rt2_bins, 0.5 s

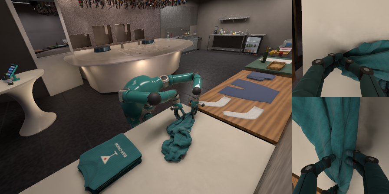R 434 103 44, 41 -1 -91, -91 -1 -41, 22, tips 0 -20 146, 12 19 146, -12 19 147. L 464 247 36, 0 1 -100, 15 -99 -1, 0, tips 0 9 145, 12 -2 146, -12 -6 147. Base. Camera 994 -688 788, -70 52 -48, 62 78 -6

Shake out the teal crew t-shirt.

0 130 128 127 128 128 128 246 128 134 128 128 122 128 128 122 128 128 128 128 128 128 128 255 128 128 128 128 128 128 128 128 128 128 128 128
